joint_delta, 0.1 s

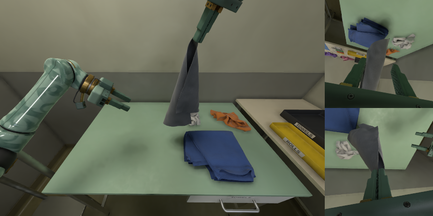R joints 135 23 -88 65 159 -120 66, 524 -105 1358, 23 29 -93, -43 88 17, 2. L joints 65 43 -35 102 130 -100 0, 506 143 1135, 13 -75 -65, 99 17 0, 51. Torso joints 340. Base. Head 0 38. Camera 152 0 1389, 79 0 -62, 0 -100 0

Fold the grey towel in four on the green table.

R514495471502497524582501 B500500500
